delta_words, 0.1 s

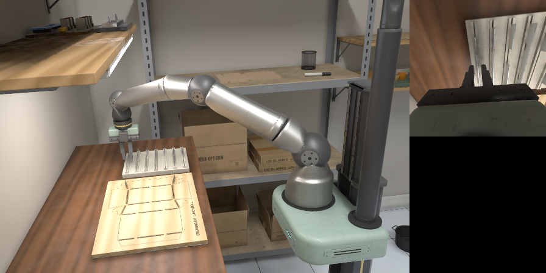R -331 568 1288, 0 100 0, 99 0 12, 16. Base. Camera 1515, -2 36 93, 100 5 0

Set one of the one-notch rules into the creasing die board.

R down 2 tipaway 0
